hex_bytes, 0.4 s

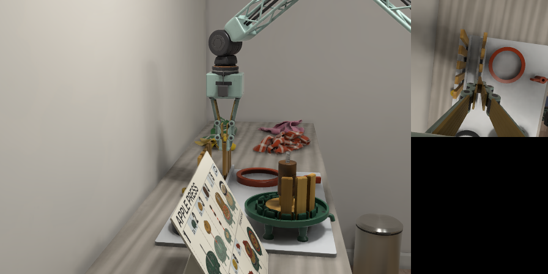R 63 396 1628, 0 100 0, 99 0 -17, 10. Base. Camera 558, 0 22 97, 100 1 0

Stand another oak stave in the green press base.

584A2450B800800800FF8800800800
